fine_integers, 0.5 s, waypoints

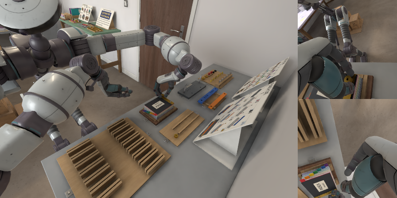R 497 216 143, 59 74 -33, -56 7 -83, 4, tips 21 41 153, 24 76 154, 9 54 93. L 590 420 75, 0 0 -100, 87 48 0, 12, tips 21 -39 153, 34 -72 154, 9 -71 155. Base. Camera 948 -196 584, -47 63 -62, 77 64 6
49663,21579,14317,-15926,10584,-1192,386,2098,4084,15308,2375,7614,15449,883,5407,9303,58960,41982,7523,15933,27046,25,1179,2133,-3946,15269,3380,-7201,15391,875,-7129,15467,0,0,0

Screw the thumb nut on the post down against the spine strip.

49651,21612,14309,-15927,10582,-1195,390,2105,4061,15312,2374,7624,15449,883,5406,9314,58871,42039,7497,814,31418,106,2533,2117,-3493,15371,3364,-8005,15493,867,-7929,15465,9,-12,-1
